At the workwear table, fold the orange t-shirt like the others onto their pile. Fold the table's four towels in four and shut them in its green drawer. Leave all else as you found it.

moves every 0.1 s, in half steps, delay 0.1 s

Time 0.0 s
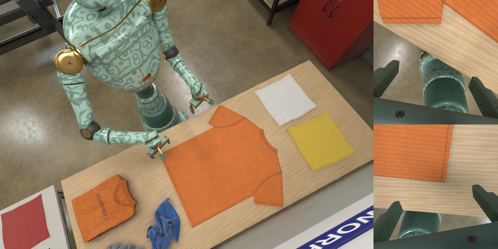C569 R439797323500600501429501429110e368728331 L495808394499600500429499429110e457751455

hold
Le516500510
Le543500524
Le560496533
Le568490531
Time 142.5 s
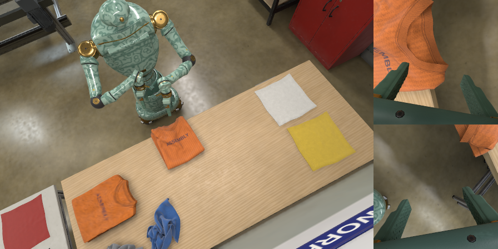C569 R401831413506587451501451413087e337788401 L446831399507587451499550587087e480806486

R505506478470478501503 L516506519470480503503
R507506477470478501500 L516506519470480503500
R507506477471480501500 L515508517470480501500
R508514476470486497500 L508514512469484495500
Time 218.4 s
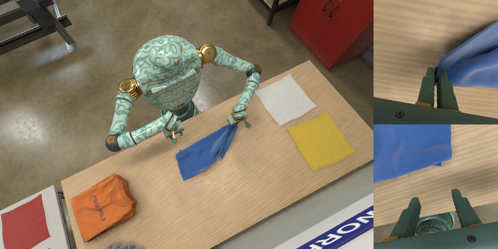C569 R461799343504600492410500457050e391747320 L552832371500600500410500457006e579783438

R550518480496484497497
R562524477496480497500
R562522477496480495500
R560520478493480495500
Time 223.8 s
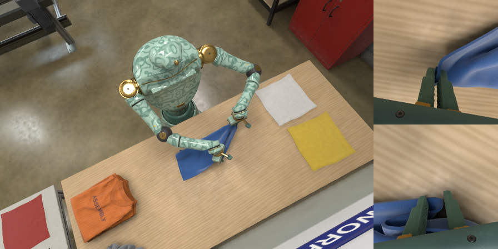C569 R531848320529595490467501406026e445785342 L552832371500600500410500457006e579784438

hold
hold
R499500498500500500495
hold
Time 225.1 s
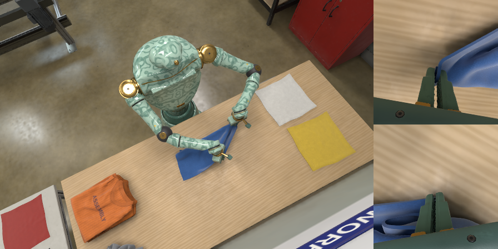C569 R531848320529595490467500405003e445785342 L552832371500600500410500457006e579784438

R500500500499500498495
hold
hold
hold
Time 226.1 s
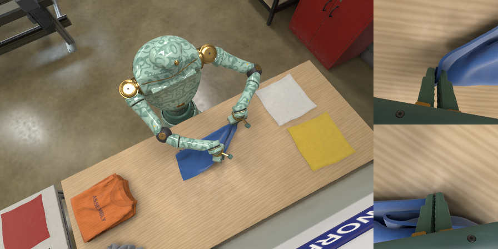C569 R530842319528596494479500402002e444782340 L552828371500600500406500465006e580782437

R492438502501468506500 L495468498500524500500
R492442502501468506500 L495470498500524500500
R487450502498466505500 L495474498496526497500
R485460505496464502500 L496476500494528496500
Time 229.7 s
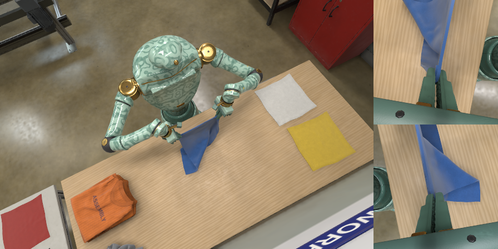C569 R467787339539592510544491411002e379762323 L521787365469592476457508590005e578776424

hold
R494496496 L505494502
R494488496e496472502 L506488504e507470510
R494478496497502504500e494458505 L506478504501500497500e509450518
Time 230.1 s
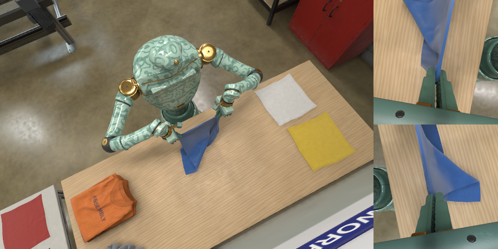C569 R467786339539592510544491411002e379760323 L521786365469592476457508590005e579774424

R495468498e495452507 L506468504e508440521
R493462499e495448509 L506462504e507434519
R494456496e495442509 L508454503e506430517
R495448494e495438509 L508446503501498497500e504426513
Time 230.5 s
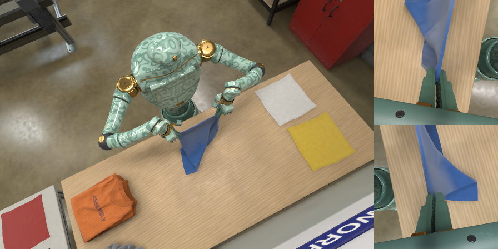C569 R467779340539592510544491411002e377749325 L521779365469592476457509590005e580761427

R495450494e497442508 L508448503e502432513
R494458496e497448508 L508456503e500440513
R494462496e497452508 L508462503e499446512
R494462496e497454508 L507462501e499450512
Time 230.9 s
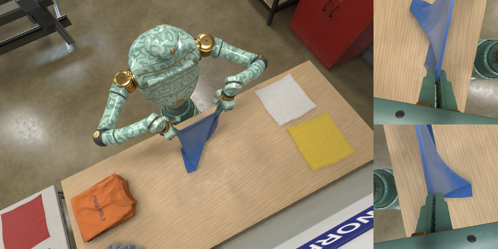C569 R467768340539592510544491411002e377738327 L521769366469592476457509590005e579748430

R494462496e497454508 L508460503e498448510
R494460496e499450507 L508456503e498444510
R496460495e499452507 L508460503e498446510
R495458494e499450507 L508458503e498446510
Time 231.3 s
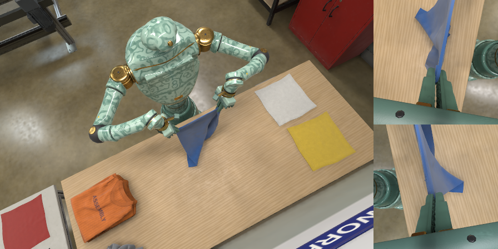C569 R467760340539592510544491411002e377729329 L520760365469592476457509590005e579737431

R493458495e497448508 L508456503e498446510
R494456496e499448507 L507454501e499444507
R494458496e498452505 L507458501e499446507
R495462494e498454505 L508462503e499452507
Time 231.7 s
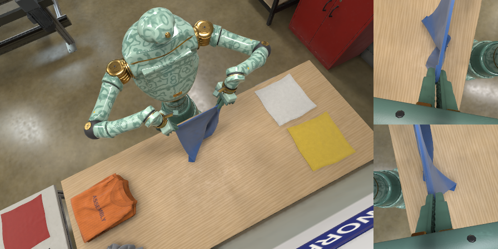C569 R467750340539592510544491411002e376718330 L520750365469592476457509590005e578726432

R495464494e498456505 L508462503e499454507
R493464495e498456505 L508462503e499454507
R493462495e500454504 L508460503e499452507
R495458494e500452504 L508458503e498450505
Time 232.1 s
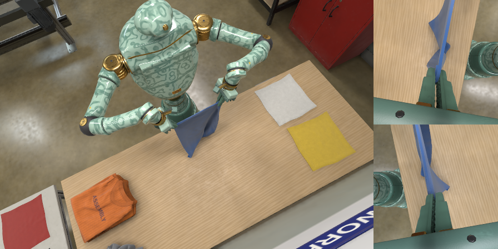C569 R467742340539592510544491411002e376709331 L520742365469592476457509590005e578717434

R496460495e500452504 L509460500e498448505
R494458496e500450504 L509458500e498446505
R493456495e500448504 L508454503e500444504
R493462495e499454503 L506460504e500452504
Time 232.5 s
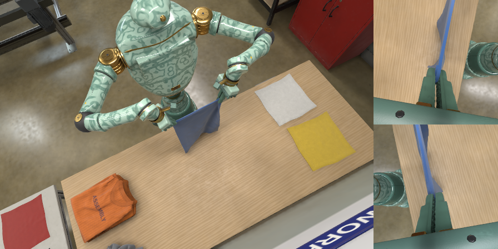C569 R467733340539592510544491411002e376699332 L521733365469592476457509590005e577706434

R493468495e499462503 L508466503e500460504
R495468494e499462503 L508466503e500460504
R495466494e501460502 L508466503e500456504
R493468495e499460503 L508468503e500458504
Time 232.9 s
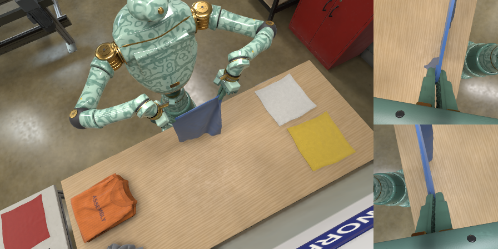C569 R467725339539592510544491411002e376692332 L521725365469592476457509590005e577698435

R494470496e499462503 L508470503e500460504
R493476495e499464503 L508474503e500460504
R493484495e499472503 L507482501e500468504
Le503482505
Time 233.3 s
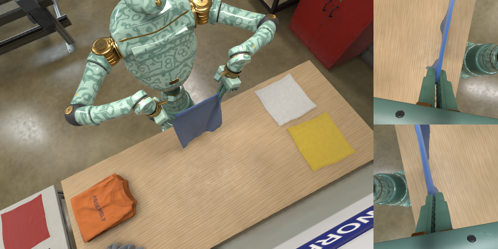C569 R467719339539592510544491411002e375685333 L521719365469592476457509590005e577690436

L508498503
R495500494500502504500
R495496494
R494500496
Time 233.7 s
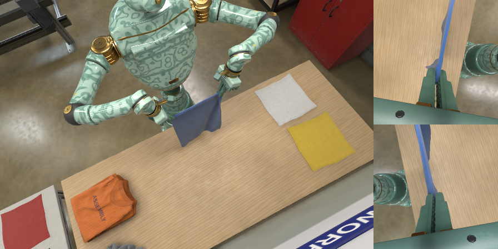C569 R467719339539592510544491411002e376685333 L521719365469592476457509590005e577690436

L508498503
hold
hold
hold
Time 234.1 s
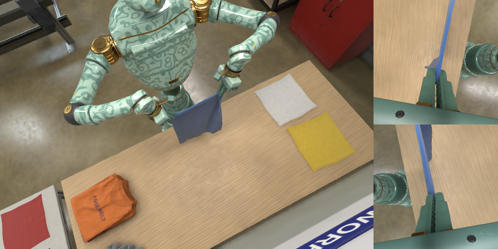C569 R467719339539592510544491411002e376685333 L521719365469592476457509590005e577690436

hold
hold
hold
hold
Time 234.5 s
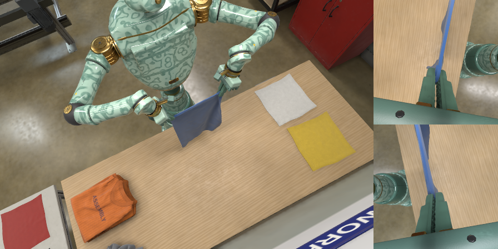C569 R467719339538592510544491411002e376685333 L521719365469592476457509590005e577690436

hold
hold
hold
hold
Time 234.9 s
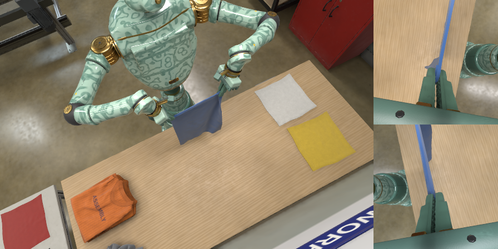C569 R467719339538592510544491411002e376685333 L521719365469592476457509590005e577690436

hold
hold
hold
hold
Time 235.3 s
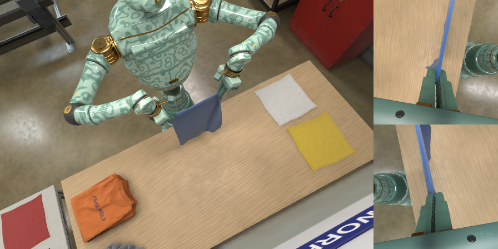C569 R467719339538592510544491411002e376685333 L521719365469592476457509590005e577690436

hold
hold
hold
hold
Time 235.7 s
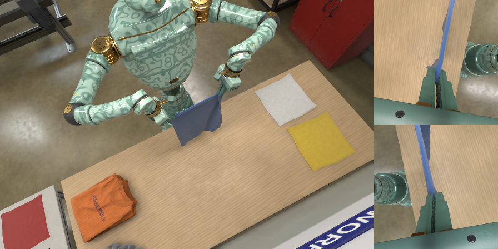C569 R467719339538592510544491411002e376685333 L521719365469592476457509590005e577690436

hold
hold
hold
hold
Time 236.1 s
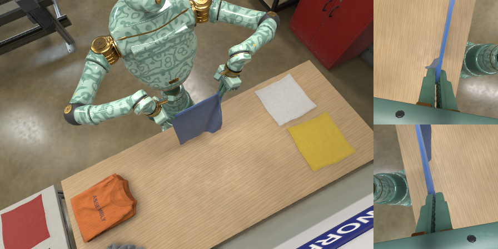C569 R467719339538592510544491411002e376685333 L521719365469592476457509590005e577690436

hold
hold
hold
hold
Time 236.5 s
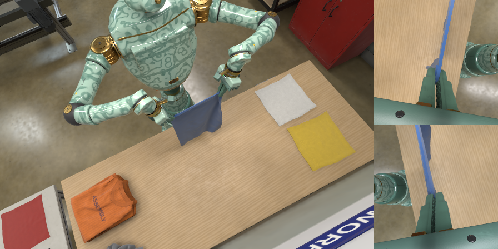C569 R467719339538592510544491411002e376685333 L521719365469592476457509590005e577690436

hold
hold
hold
hold
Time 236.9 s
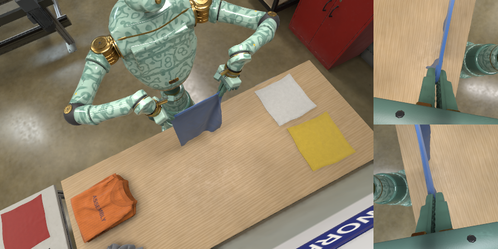C569 R467719339538592510544491411002e376685333 L521719365469592476457509590005e577690436

hold
hold
hold
hold
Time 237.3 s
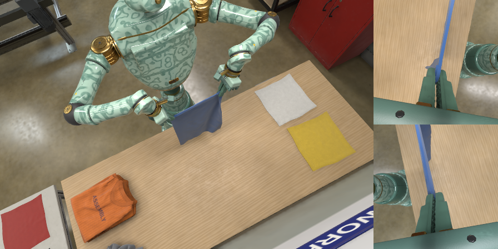C569 R467719339538592510544491411002e376685333 L521719365469592476457509590005e577690436

hold
hold
hold
hold
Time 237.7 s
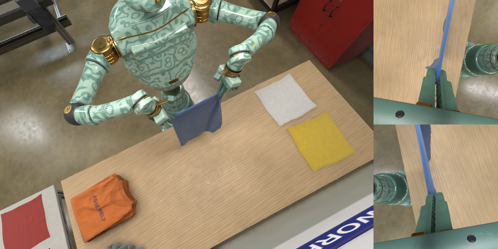C569 R467719339538592510544491411002e376685333 L521719365469592476457509590005e577690436

hold
R486506507500502504500 L503504516504500498500
R478512519503502505500 L499510530506500499500
R475514526503502507500 L496512538508498498500
R473514526503502507500 L496510538508498498500
